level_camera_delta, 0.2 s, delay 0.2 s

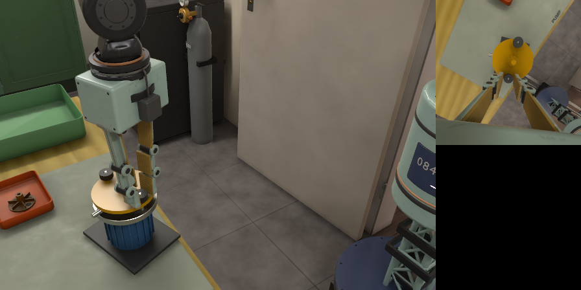R -147 492 571, 0 100 0, 55 0 83, 32. Camera 671, 0 57 82, 100 0 0

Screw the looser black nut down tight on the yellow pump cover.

R500500500500459500485
